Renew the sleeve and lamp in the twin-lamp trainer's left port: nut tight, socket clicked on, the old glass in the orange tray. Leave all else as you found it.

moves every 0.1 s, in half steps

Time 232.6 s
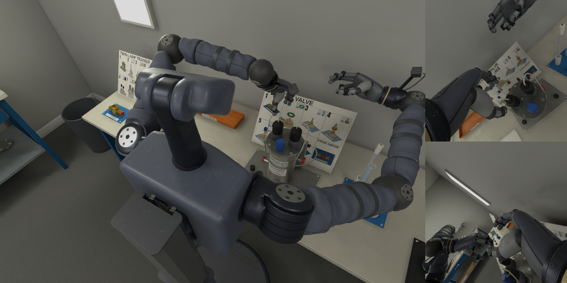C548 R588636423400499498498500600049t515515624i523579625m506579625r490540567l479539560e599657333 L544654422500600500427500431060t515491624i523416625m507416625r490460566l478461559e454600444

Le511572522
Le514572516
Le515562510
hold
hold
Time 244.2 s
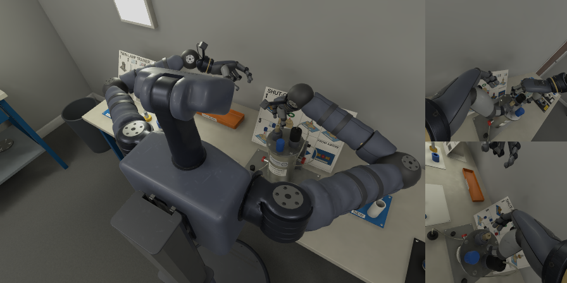C548 R543671421500600500488500599044t515517624i523576625m506576625r490540566l478539560e600642340 L512643451557549434424501435053t515487624i524419625m507419625r490460566l478461560e390634445

R496562499 L509468520475496480500
R500552500 L508474515480498485500
R500536500 L505484509487500490500
R502516500 L501492504
hold
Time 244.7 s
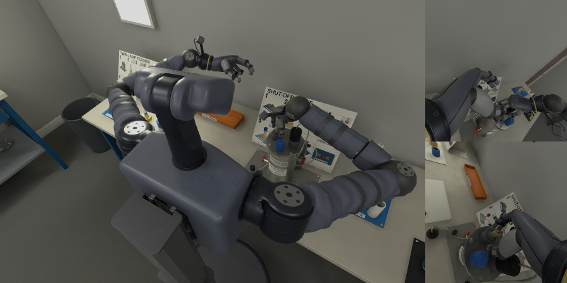C548 R543681421500600500488500599044t515517624i523576625m506576625r490540566l478539560e600648338 L514638454562534430425501434053t515487624i524419625m507419625r490460566l478461560e391638445

hold
hold
Rt500506500i500496500m500495500
hold
Ri500496500m500495500
Rt500504500i500496500m500495500
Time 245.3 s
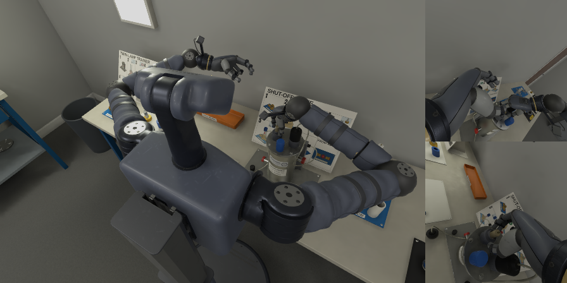C548 R543681421500600500488500599034t515523624i523572625m506571625r490540566l478539560e600648338 L514638454562534430425501434053t515487624i524419625m507419625r490460566l478461560e391638445

Rt500504500i500496500m500495500
Ri500496500m500495500
Rt500504500i500496500m500495500
Rt500504500i500496500m500495500
Rt500504500i500496500m500499500
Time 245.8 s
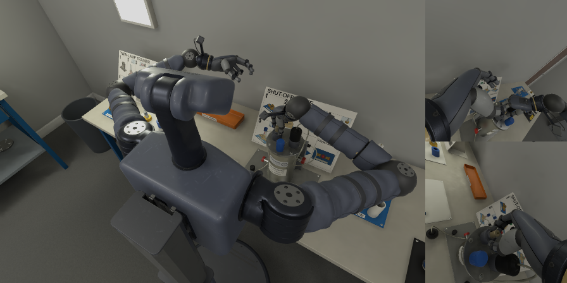C548 R543681421500600500488500599022t515528624i523566625m506565626r490540566l478539560e600648338 L514638454562534430425501434053t515487624i524419625m507419625r490460566l478461560e391637445

R498500498t500504500i500496500
R498500498t500504500i500498500
Rt500504500i500501500
Rt500504500 L500500498
Rt500504500
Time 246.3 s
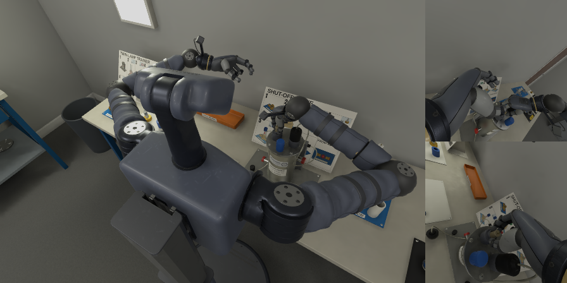C548 R543681421500600500488500599017t515534624i523566625m506566626r490540566l478539560e600648338 L514638454562534430425501434053t515487624i524419625m507419625r490460566l478461560e391637445

Rt500504500
Rt500504500
Rt500504500
Rt500504500
Rt500500499i500499500
Rt500504498i500497499m500496498r500500499l501500499
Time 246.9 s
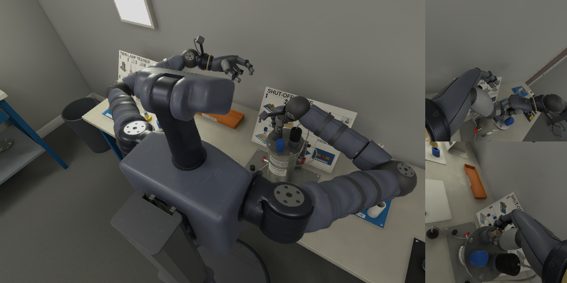C548 R543681421500600500488500599013t515538625i523566625m506566626r490540566l478539560e600648338 L514638454562534430425501434053t515487624i524419625m507419625r490460566l478461560e391638445

Rt500508497i500495499m500493498r500500497l501500497
Rt501512496i499494498m500492497
Rt500509497i499496499m500494498r500500497
Rt500508497m500495498r500500497l501500497
R500488500500498500500
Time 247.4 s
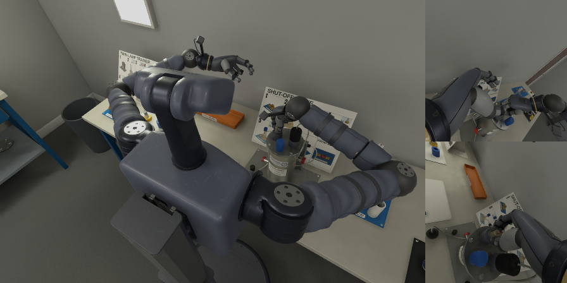C548 R543681421500600500488500599011t516539624i523565625m506565625r490540562l479539556e600648338 L514638454562534430425501434053t515487624i524419625m507419625r490460566l478461560e391638445

R500468500500496500500r500500497
R500442500500494498500r500500497l500500498
R498422500500490500500
R498408502500488500500
R500400502500488500500r500501498l500501498e499444518
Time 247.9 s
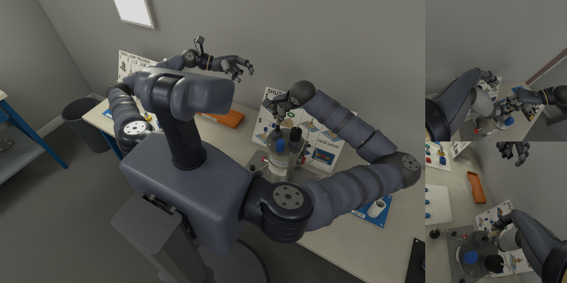C548 R543665421500600500481500598011t516539624i523565625m506565625r491540559l479539553e600640341 L514638454562534430425501434053t515487624i524419625m507419625r490460566l478461560e391638445

R500398502500488500500e497442518 L510498487e502492502
R498396502500488500500t500510497i500495499m500494498 L530496466e515484508
R500396500500488500500t501511496r499501499l500501499 L549496445e528478515
R500398500500488500500t501512496i499494499m500493498 L564496429e538476518
R502398500500488500500r499502499 L569494424
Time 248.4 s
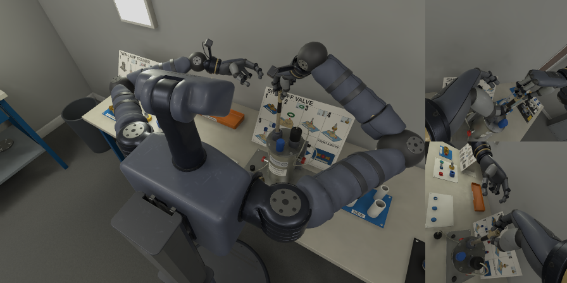C548 R543637422500600500470500595010t516539624i524564625m506565625r490541557l478541551e598625346 L523637444562534430425501434053t515487624i524419625m507419625r490460566l478461560e397633448

R500398502500488500500l500501500 L566492425
R500402502500488500500 L557494436
R498404502500488500500 L544494450e541444509
R498418500500490500500 L527498468e530452503
R498436500500494500500 L510498485e512476500
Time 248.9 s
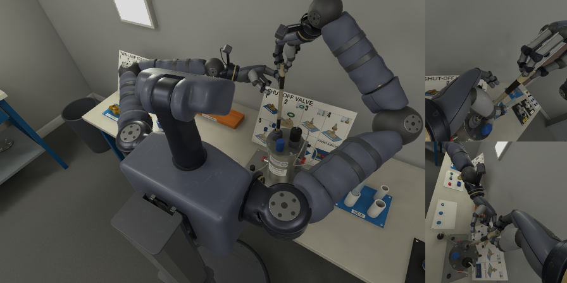C548 R543610422500600500459500591010t516539624i523564625m506565625r490542556l478542551e592612352 L538636428562534430425501434053t515487624i524419625m507419625r490460566l478461560e409621451

R500458500500496500500 Le500496500
hold
R500498502
Rt500509497i500496499m500494498r500501499
Rt500507498i500497499m500495498
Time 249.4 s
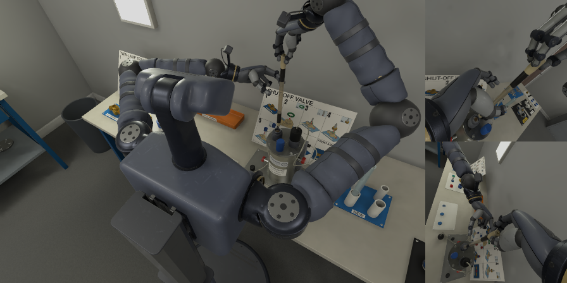C548 R543605422500600500458500591010t516539624i523564625m506565626r490543556l478542551e591608353 L538636428562534430425501434053t515487624i524419625m507419625r490460566l478461560e409620451

hold
L500500498t500496500i500504500m500504500
Rt500508497 L507502491t500495500i500505500m500505500
L517502482i500505500m500505500
L521500481500498502500t500496500i500505500m500505500e524472500
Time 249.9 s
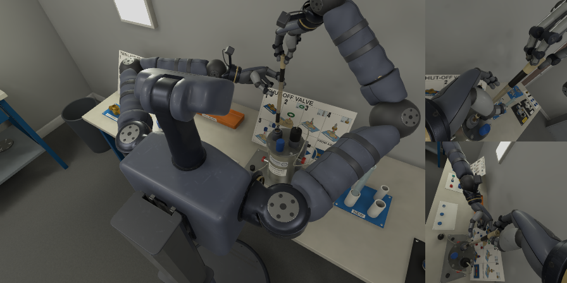C548 R543605423500600500458500591011t516539624i524564625m506565625r490543556l478542551e591608353 L539636426562534430425501434045t515483624i524423625m507423625r490460566l478461560e412618451

L519502485t500496500i500505500m500505500e522478499
R500498498 L509500491i500505500m500505500
Lt500497500i500505500m500505500
Lt500496500i500505500m500505500
L498500500i500505500m500505500
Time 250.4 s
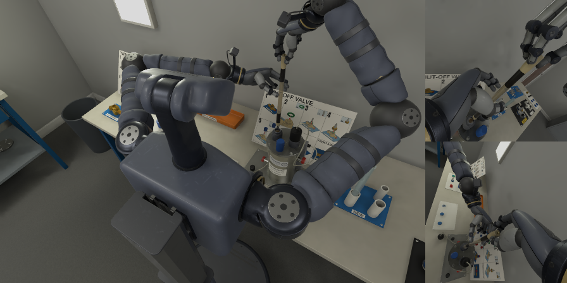C548 R543605422500600500458500591011t516539624i524564625m506565625r490543556l478542551e591608353 L542636424563535430426500433032t515478624i524431625m506431625r490460566l478461560e414615451

Lt500496500i500505500m500505500
Lt500496500i500505500m500505500
Lt500496500i500505500m500505500
Lt499496500i500505500m500505500
Lt499496500i500505500m500505500
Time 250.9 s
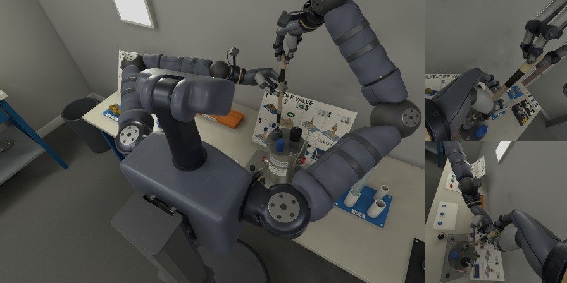C548 R543605422500600500458500591011t516539624i524564625m506565625r490543556l478542551e591608353 L542636424563535430426500433019t515473624i524439625m506439625r490460566l478461560e414615451

Lt500496500i500505500m500505500
Lt500496500i500506500m500505500
Lt500495500i500506500m500505500
Lt500501500i500506500m500500499
Lt501492498i499504498m499504498r500500499l500500499
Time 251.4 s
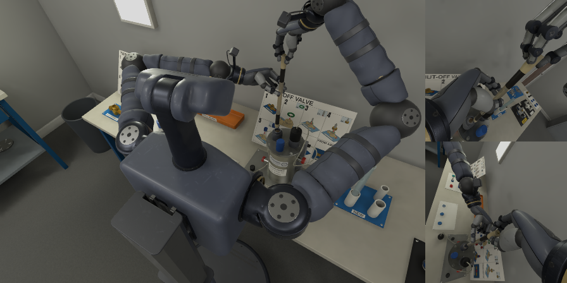C548 R543605422500600500458500591011t516539624i524564625m506565625r490543556l478542551e591608353 L542636424563535430426500433011t515471625i525445626m507443626r490460566l478461560e414615451

Lt502483494i498506496m499507496r500500497l500500497
Lt502475491i497509495m499510495l501500497
Rt500506498m500496498 Lt502477492r500500497
Rt500502500i500499500m500499500 Lr500500497l501499498
Rt500499500i500501500m500501500 Lt502479493l501500498
Rt500498500i500502500m500502500 Lr500500497l500500498
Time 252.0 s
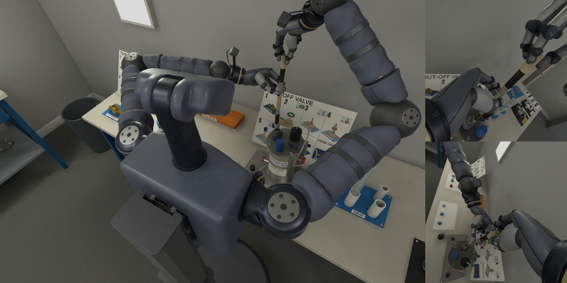C548 R543605422500600500458500591012t516538624i524565625m506565626r490543556l478542551e591608353 L542636424563535430426500433008t515468624i524445625m506444624r490460561l479460555e414615451

Rt500497500i500504500m500503500 Lr500500497l500500498
Rt500496500i500504500m500504500
Rt499484500i500511500m500511500r500498504l501498503 Lr500499497l500499498
Rt499480500i500515500m500514499r500499504l500499503
Rt499482500i500512500r500498507l501498505
